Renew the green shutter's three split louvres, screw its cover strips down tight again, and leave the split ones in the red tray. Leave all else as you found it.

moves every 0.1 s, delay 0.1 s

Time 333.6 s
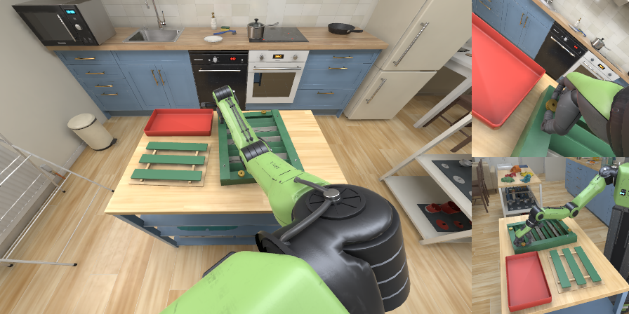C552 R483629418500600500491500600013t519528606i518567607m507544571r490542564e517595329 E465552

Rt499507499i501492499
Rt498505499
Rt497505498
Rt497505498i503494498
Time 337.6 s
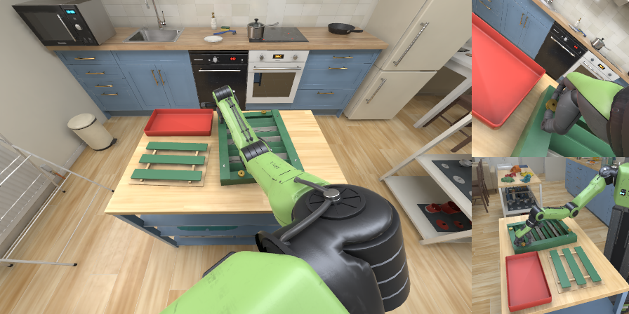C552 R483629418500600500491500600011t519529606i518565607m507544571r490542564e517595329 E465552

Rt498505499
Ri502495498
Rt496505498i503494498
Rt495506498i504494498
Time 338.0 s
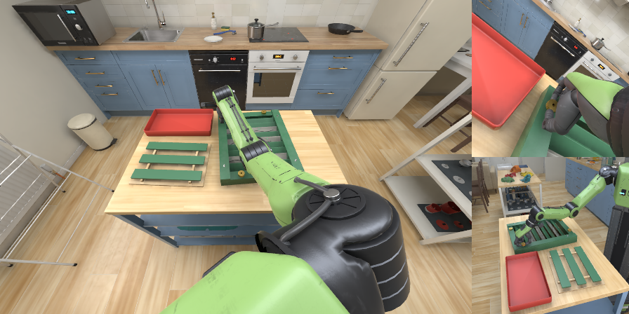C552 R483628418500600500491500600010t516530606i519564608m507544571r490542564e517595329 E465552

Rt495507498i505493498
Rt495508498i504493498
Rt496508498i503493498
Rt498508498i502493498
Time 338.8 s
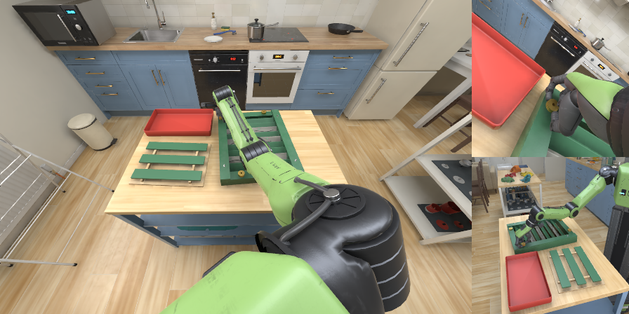C552 R483629418500600500491500600007t504532606i530563608m507544571r490542564e517596329 E465552

Rt506496500i495505500
Rt512496500i489505500
Rt514497500i488504500
Rt510499499i492501499
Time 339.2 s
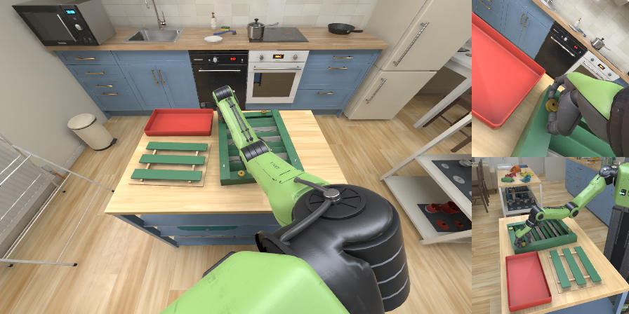C552 R483629418500600500491500600015t515527606i521569608m507544571r490542564e517595329 E465552

Rt505503499i497496499
Rt501506499i500492499
Rt500507499i501492499
Rt498505499
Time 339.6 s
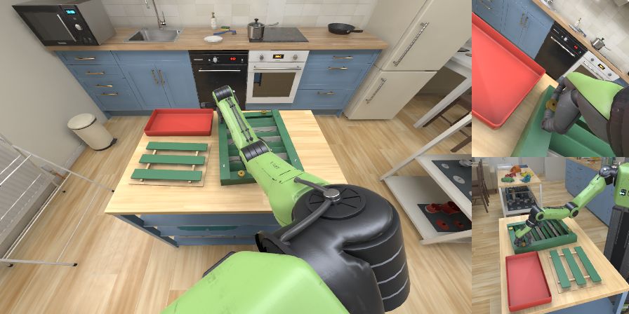C552 R483629418500600500491500600010t519530606i518565608m507544571r490542564e517595329 E465552

Rt497505499
Rt496505498i502494498
Rt496505498i504494498
Rt495506498i505493498
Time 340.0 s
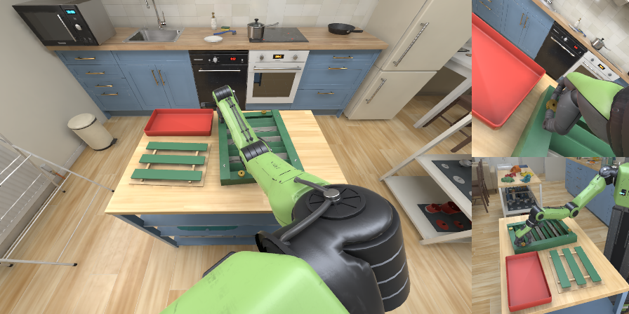C552 R483628418500600500491500600009t516530606i520564608m507544571r490542564e517595329 E465552

Rt495507498i505493497
Rt495508498i503493497
Ri502493498
Rt499508498
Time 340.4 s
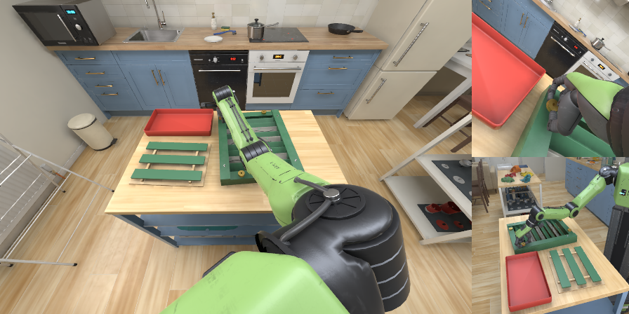C552 R483629418500600500491500600006t508532606i527561607m507544571r490542564e517596329 E465552

Rt496500500i503500500
Rt496498500i504503500
Rt497497500i503504500
Rt503496500i498506500
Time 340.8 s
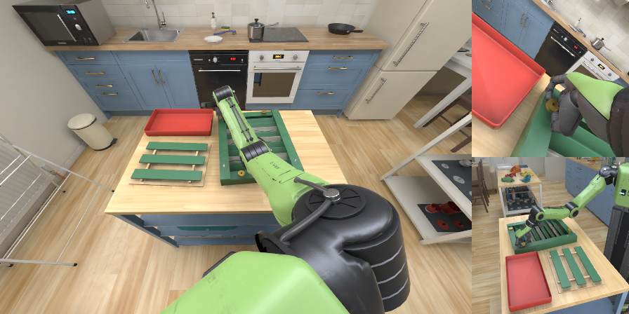C552 R483629418500600500491500600008t504531606i531563608m507544571r490542564e517596329 E465552

Rt510496500i491506500
Rt514496500i487505500
Rt512498500i490501500
Rt506501499i495497499
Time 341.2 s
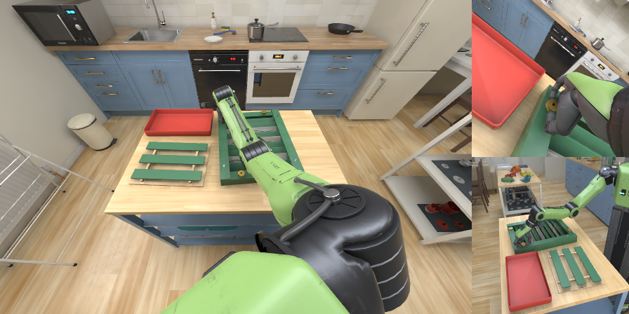C552 R483629418500600500491500600015t517527606i519569608m507544571r490542564e517595329 E465552

Rt502505499i499494499
Rt500507499i501492499
Rt499506499i501493499
Rt498505499
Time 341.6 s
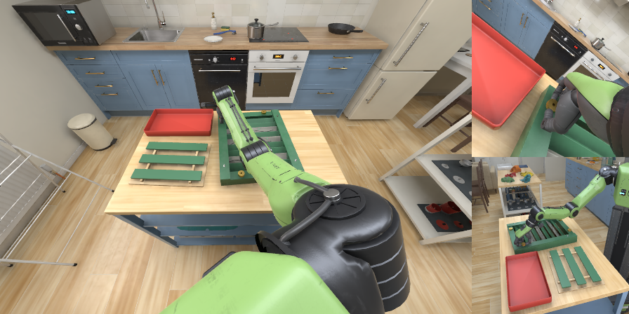C552 R483629418500600500491500600010t519530606i518565608m507544571r490542564e517595329 E465552

Rt497505499i502495498
Rt496505498i503494497
Rt495506498i504494498
Rt495507498i505493498
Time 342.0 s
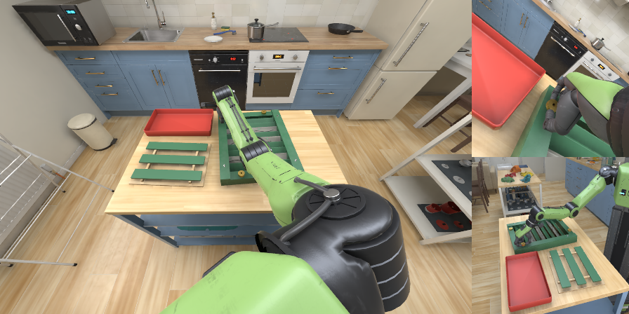C552 R483629418500600500491500600009t515530606i521564608m507544571r490542564e517595329 E465552

Rt495507498i504493498
Rt496508498i503493498
Ri501493498
Rt497502500i503499500
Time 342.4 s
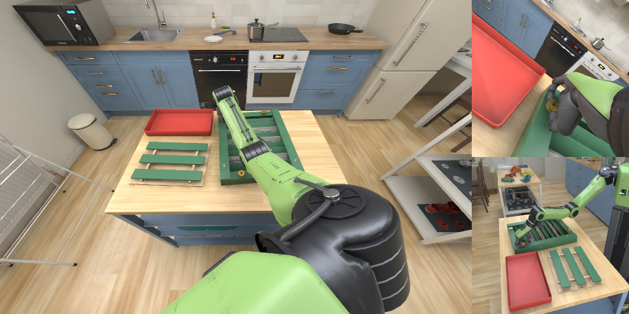C552 R483629418500600500491500600005t507533606i527561608m507544571r490542564e517596329 E465552

Rt496499500i504502500
Rt496497500i503504500
Rt501497500i500505500
Rt507496500i493506500
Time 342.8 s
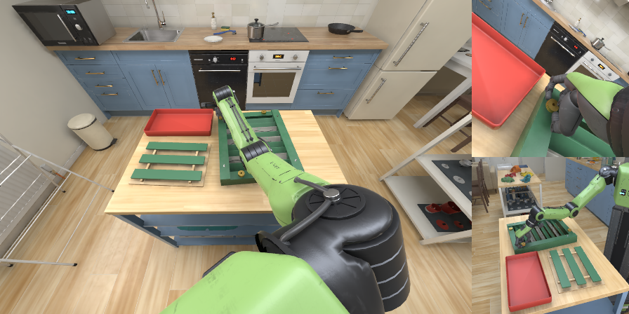C552 R483629418500600500491500600009t504531606i531564608m507544571r490542564e517595329 E465552

Rt513496500i488505500
Rt513497500i488503500
Rt509500499i493499499
Rt504503499i498495499
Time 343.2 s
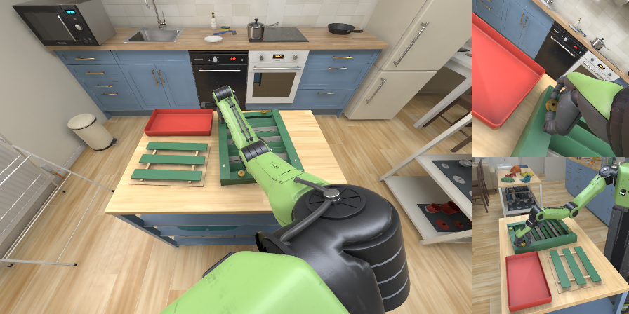C552 R483629418500600500491500600015t518527606i518569608m507544571r490542564e517595329 E465552

Rt501506499i501492499
Rt498506499i501492499
Rt498505499
Rt497505499i501495498
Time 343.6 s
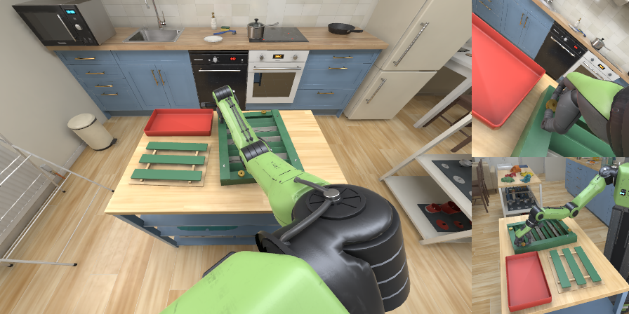C552 R483629418500600500491500600010t518530606i518564608m507544571r490542564e517595329 E465552

Rt497505499i503495498
Rt495506498i504494497
Rt495506498i505494498
Rt495507498i505493498
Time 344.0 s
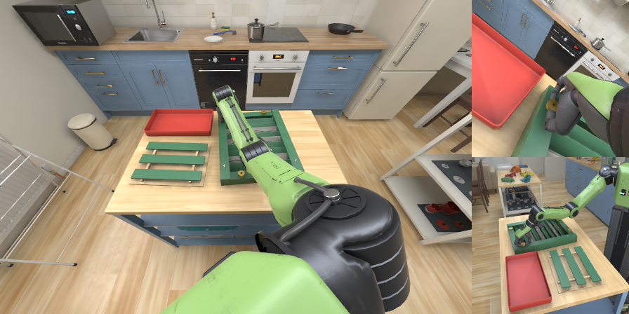C552 R483629418500600500491500600009t513531606i522564608m507544571r490542564e517596329 E465552

Rt496508498i504493498
Rt497508498i502493498
Rt496502500i502498500
Rt496500500i503501500
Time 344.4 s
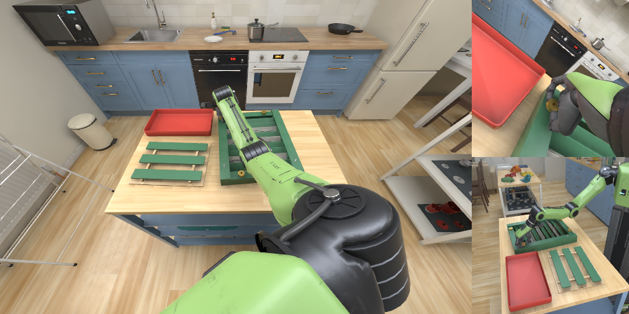C552 R483629418500600500491500600005t506533606i528561608m507544571r490542564e517596329 E465552

Rt496497500i503504500
Rt499497500i502504500
Rt505496500i496505500
Rt511496500i490505500
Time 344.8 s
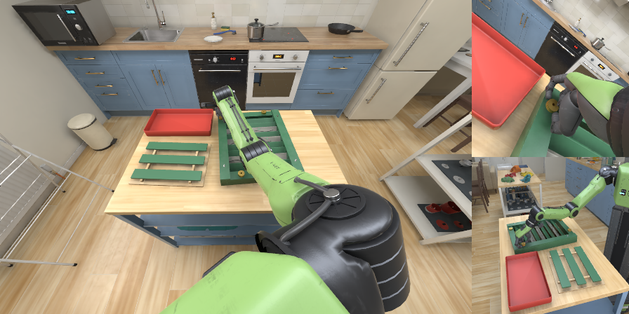C552 R483629418500600500491500600010t505530606i530565608m507544571r490542564e517595329 E465552

Rt514497500i487504500
Ri491501500
Rt505502499i496497499
Rt502505499i500493499
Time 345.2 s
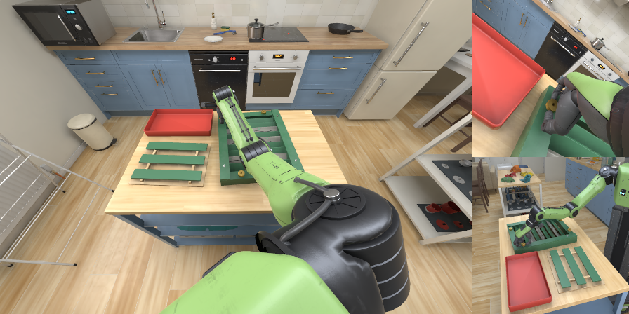C552 R483629418500600500491500600014t518527606i517568608m507544571r490542564e517595329 E465552

Rt501507498i501492498
Rt499506499
Rt498505499
Rt496505498i502495498
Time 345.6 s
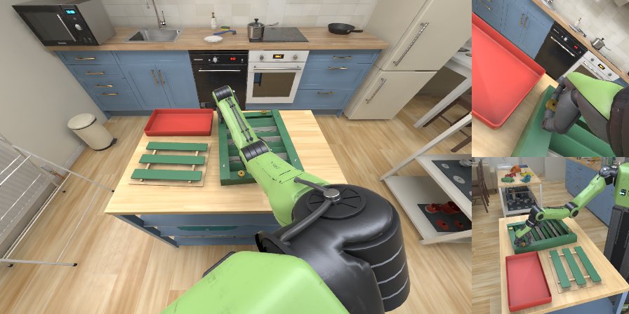C552 R483629418500600500491500600010t518530606i518565608m507544571r490542564e517595329 E465552

Rt496505498i504494498
Rt495506498i505494498
Rt495507498i505493498
Rt496508498i504493498
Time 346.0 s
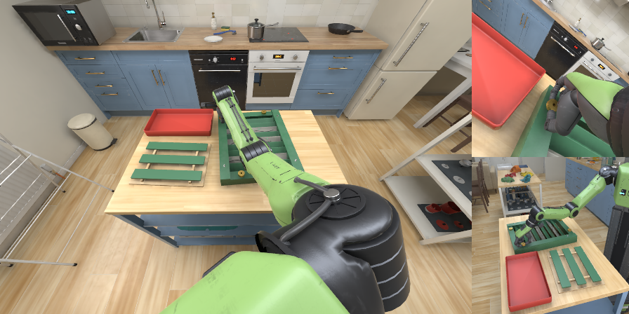C552 R483629418500600500491500600008t512531606i524563608m507544571r490542564e517596329 E465552

Rt497508498i503493498
Rt499508499i501493498
Rt497501500i502500500
Rt496498500i503503500
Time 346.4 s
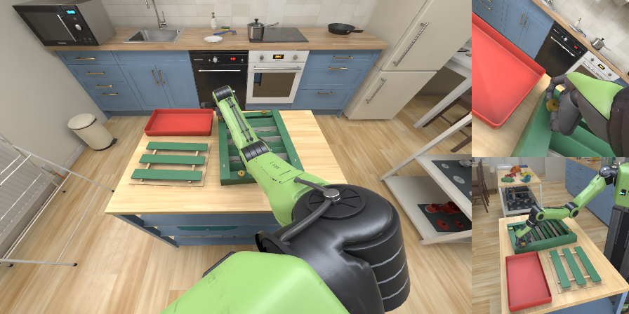C552 R483628418500600500491500600004t506533606i529560608m507544571r490542564e517596329 E465552

Rt497497500i503504500
Rt502496500i499505500
Rt509496500i492506500
Rt513496500i487505500
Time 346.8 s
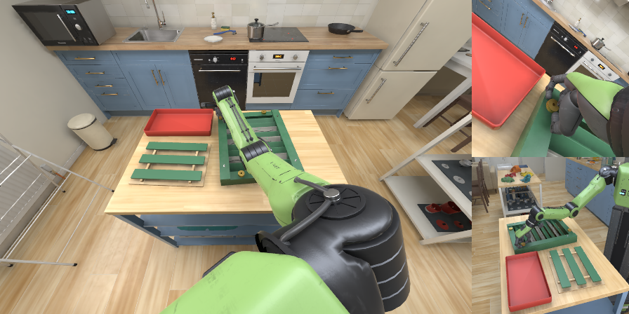C552 R483629418500600500491500600011t507529606i528566608m507544571r490542564e517595329 E465552

Rt513497500i489503500
Rt508500500i494499500
Rt503504499i499495499
Rt500507499i501492499
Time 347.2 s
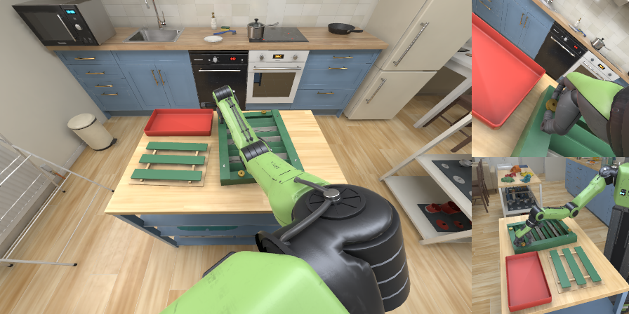C552 R483629418500600500491500600013t519528606i517567608m507544571r490542564e517595329 E465552

Rt498507498i501492498
Rt498505499
Rt498505498i502495498
Rt497505498i503495498
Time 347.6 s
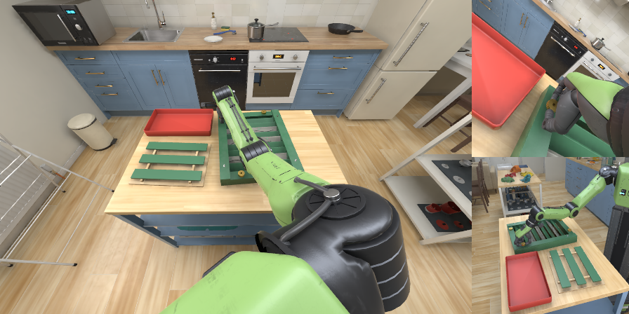C552 R483629418500600500491500600010t517530606i518565608m507544571r490542564e517595329 E465552

Rt496506498i504494498
Rt495506498i504493498
Rt496507498i504493498
Rt497508498i503493498
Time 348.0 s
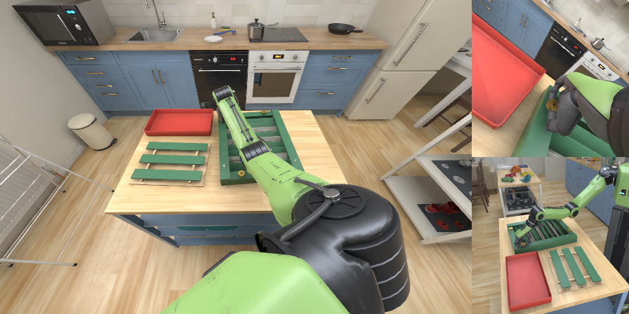C552 R483629418500600500491500600008t510531606i524562608m507544571r490542564e517596329 E465552

Rt498508499i502493498
Rt497502500i503499500
Rt497499500i504502500
Rt497497500i503504500
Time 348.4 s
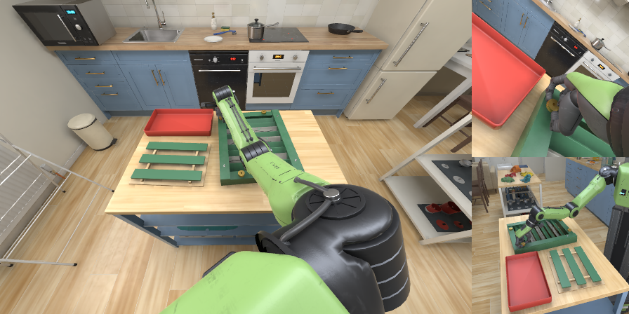C552 R483629418500600500491500600005t505533606i530561608m507544571r490542564e517596329 E465552

Rt500497500i501505500
Rt506496500i495506500
Rt512496500i489505500
Rt514497500i488503500
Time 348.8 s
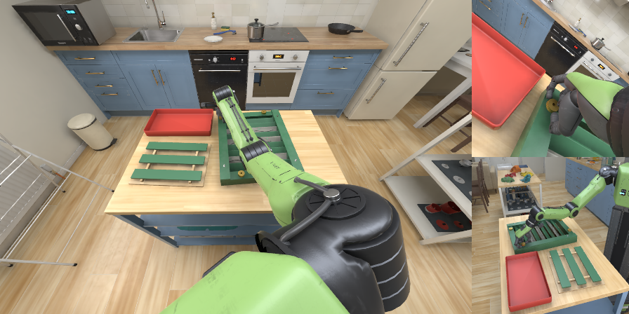C552 R483629418500600500491500600013t510528606i526568608m507544571r490542564e517595329 E465552

Rt510499500i492500500
Rt505503499i497496499
Rt501506499i500493499
Rt500507499i501492499
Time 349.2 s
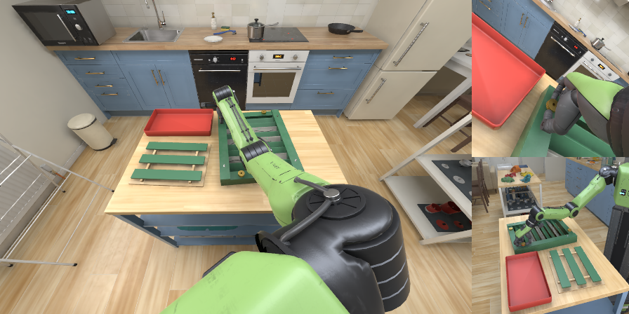C552 R483629418500600500491500600011t520529606i518566607m507544571r490542564e517595329 E465552

Rt498505499
Ri501495498
Rt497505498
Rt497505498i503495498
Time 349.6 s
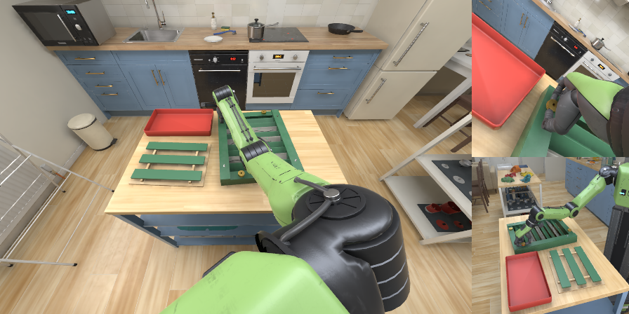C552 R483628418500600500491500600010t517530606i518564608m507544571r490542564e517595329 E465552

Rt496506498i504494498
Rt496506498i504494498
Rt497507498i503494498
Rt498507498i502494498
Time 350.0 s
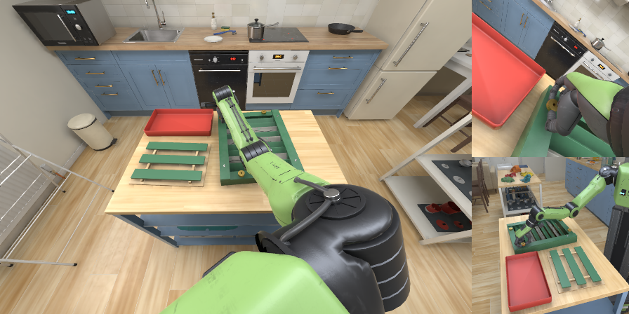C552 R483629418500600500491500600008t511531606i524563608m507544571r490542564e517596329 E465552

Rt499507498
Rt498499500i502501500
Rt498498500i503504500
Rt499497500i502505500
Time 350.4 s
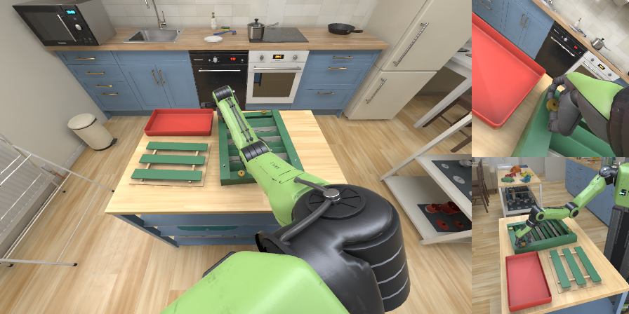C552 R483629418500600500491500600009t508530606i527564608m507544571r490542564e517596329 E465552

Rt503498500i498505500
Rt507497500i492504500
Rt510498500i489502500
Rt508499500
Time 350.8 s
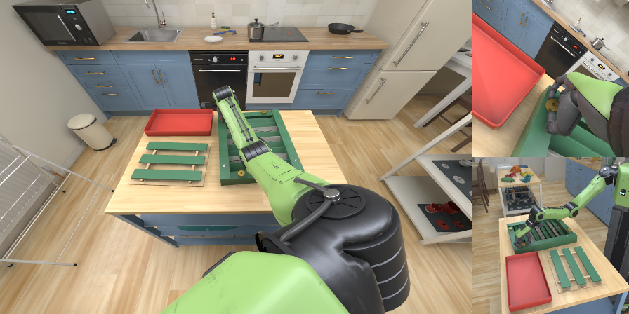C552 R483629418500600500491500600015t514527606i521569608m507544571r490542564e517595329 E465552

Rt505502499i497497499
Rt502505499i500494499
Rt500507499i501492499
Rt499506499i501493499
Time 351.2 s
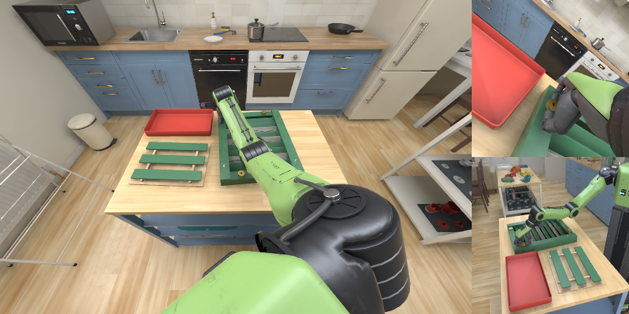C552 R483629418500600500491500600010t519530606i517565607m507544571r490542564e517595329 E465552

hold
hold
Rt499504498
hold
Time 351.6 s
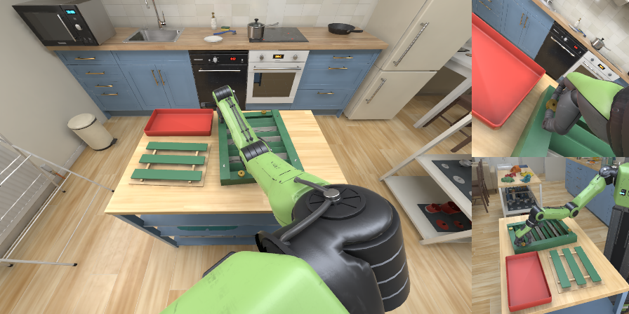C552 R483628418500600500491500600010t518530606i518565608m507544571r490542564e517595329 E465552

Rt499505499i502495498
Rt499505499
hold
hold
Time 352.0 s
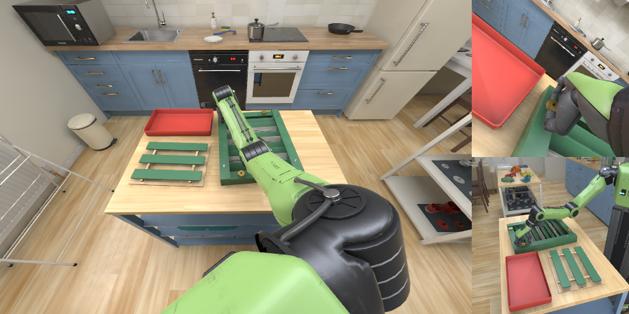C552 R483628418500600500491500600010t516530606i519565608m507544571r490542564e517595329 E465552

Rt501504498
Rt501501499i501500499
Rt500498500i500504500
Rt500497500i500504500
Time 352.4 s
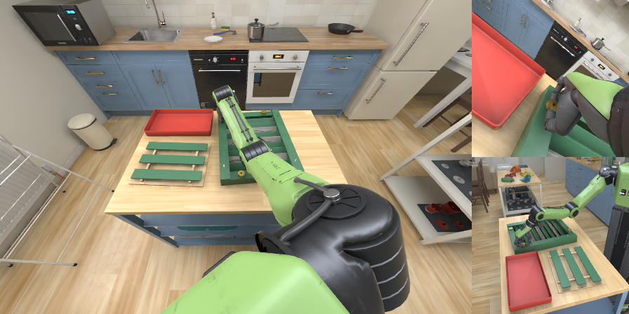C552 R483629418500600500491500600011t516530606i520566608m507544571r490542564e517595329 E465552

Rt500497500
Rt501498500i499502500
Rt502499500
hold
Rt500499500
Rt500498501i499500500m500499503r500499502
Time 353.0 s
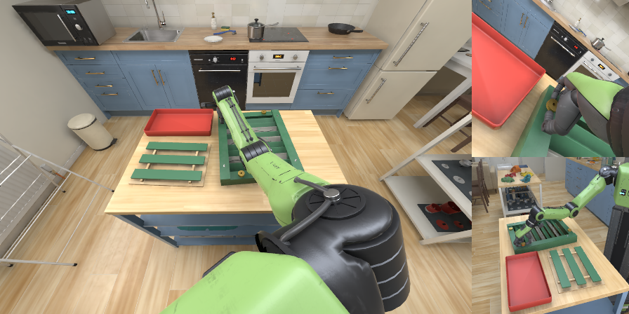C552 R483629418500600500491500600016t517526606i518570608m507544572r490542564e517595329 E465552

Rt499498501
Rt500504500i499496500r500499502
Ri500495500
Ri500495500
Rt500502500i500495500
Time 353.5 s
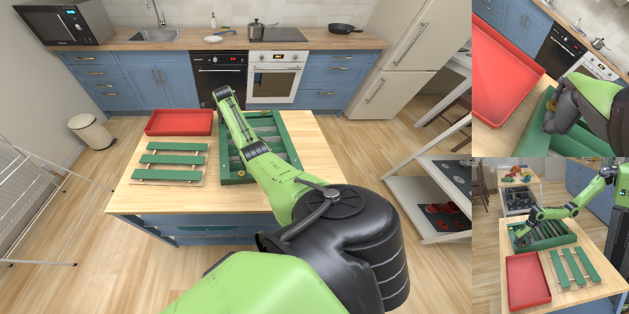C552 R483629418500600500491500600011t517529606i517566608m507543574r490540566e517595329 E465552

Rt500498500i500499499
Rt500501499i500497498m500500498r500500498
Rt501504498i501495497m500500497r500500497
Rm500500497
Rt500506498i501493498m500500497r500500497
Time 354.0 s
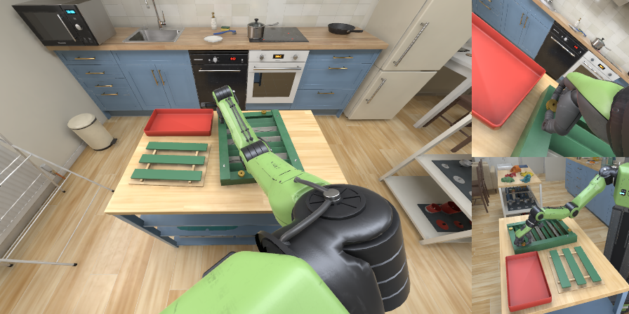C552 R483629418500600500491500600010t517529606i518564607m507543572r490540564e517595329 E465552

R500498500m500500497r500500497
R500496500m500500497
R500495500m500500497r500500497
R500494500t501505498m500500497
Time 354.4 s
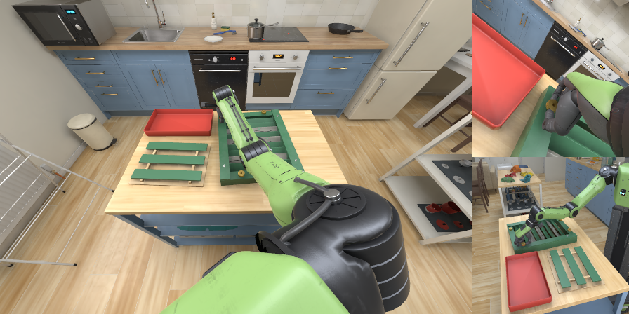C552 R483628418500600500491500600009t517530606i518564608m507543568r490540561e517595329 E465552

R500494500
R500493500m500500497r500501498
R500494499
R500494499
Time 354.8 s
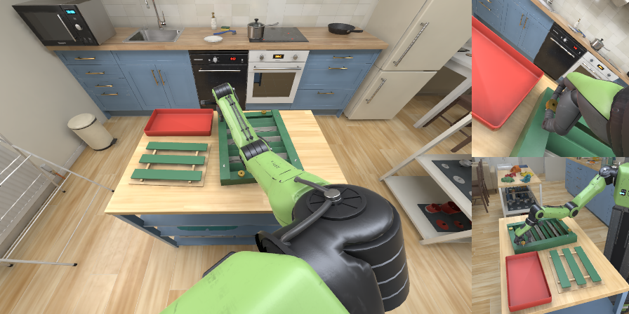C552 R483625419500600500491500600009t518530606i518564608m507544565r490541558e517595330 E465552

R500494500m500501499r500501498
R500493500
R500495500
hold
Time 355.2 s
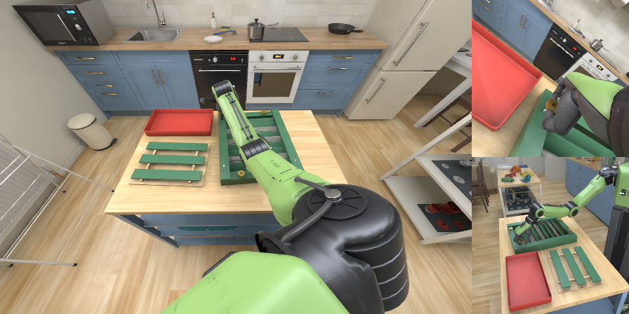C552 R483623418500600500491500600010t518530606i518564608m507544563r490542556e517594330 E465552

hold
R500500501
R500500508500501501500
R502500517501502502500
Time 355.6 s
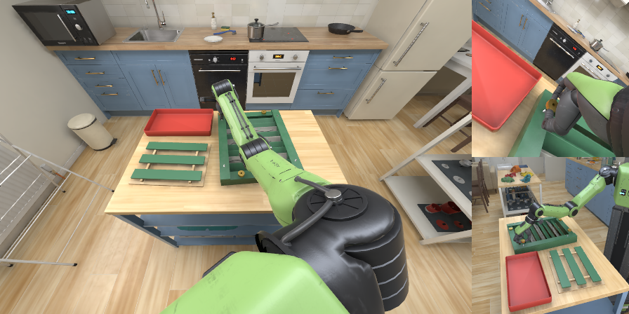C552 R483623420500600500491500600010t518530606i518564608m507544563r490542556e517593331 E465552

R513503523501504501500
R526507524500506500500
R536510520499508499500
R537512513500508499500
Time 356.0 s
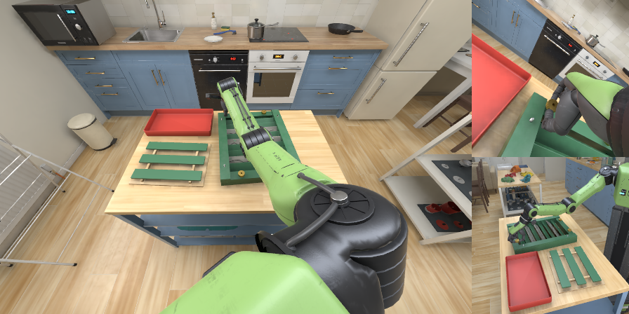C552 R492625429499600500499500600010t518530606i518564608m507544563r490542556e518585336 E465552

R524513506
R509513501
R501510499
R500507499
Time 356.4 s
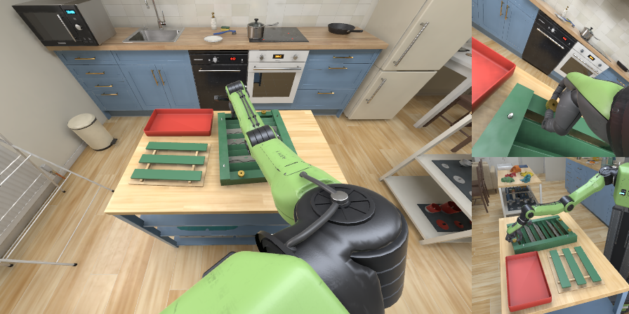C552 R498631431500600500503500600010t518530606i518564608m507544563r490542556e521586336 E465552

hold
R500501500t499503499i501495498r500501500
Rt500501499i501498499
Rt500499500i500501500r500499500
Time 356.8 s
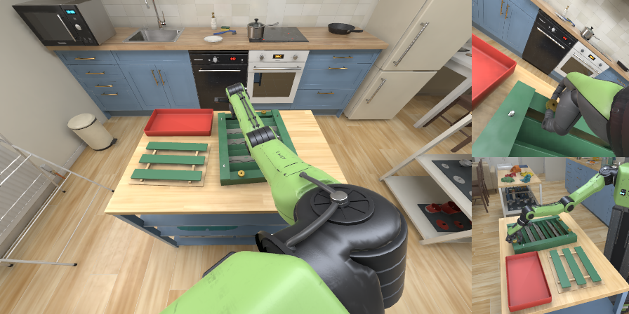C552 R498632431500600500503500600010t518530606i518564608m507544563r490543556e521586336 E465552

Rt500498500i499502500r500499500
Rt500496501i499503500
Rt500495501i500504500
Rt499492501i499508500m500499505r500499504
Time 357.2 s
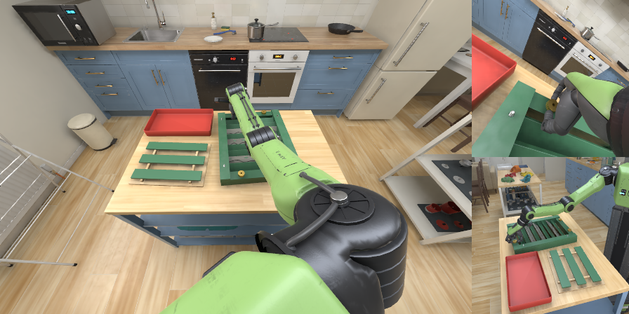C552 R498631431500600500503500600016t518526607i517568608m507544563r490542556e521586336 E465552

Rt499495499m500499507r500498507
Rt499497499m500499507r500499508
Ri500501499m500500506
Rr500500503
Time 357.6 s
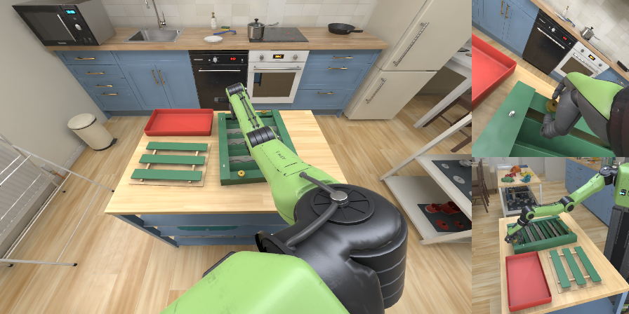C552 R498632431500600500503500600023t517520606i516574608m507543572r490540564e521586336 E465552

Rr500500502
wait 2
R500498500m500500501
R500492500e499491501
R500485500e499483501
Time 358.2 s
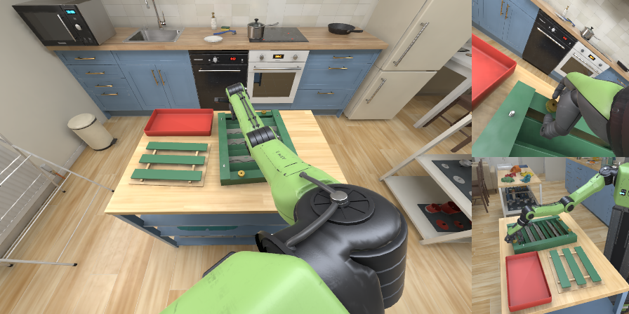C552 R498631430500600500503500600024t517520606i517574607m507543574r490540566e521585336 E465552

R500477500e500477500
R500473499e500476500
R500470499e500475501
R500473500e500476501
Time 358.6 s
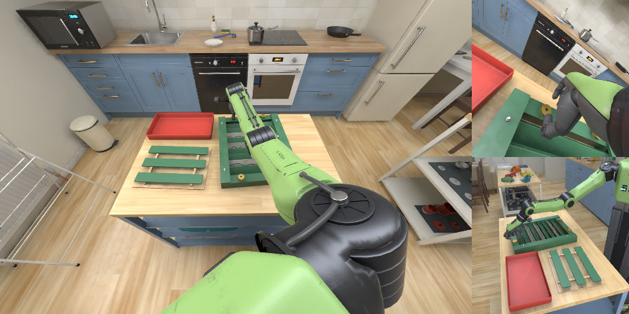C552 R498630431500600500503500600024t517520606i517574607m507543574r490540566e521584336 E465552

R500477500e499477501
R500479500e499477500
R500477499e500477500
R500476499e500477500
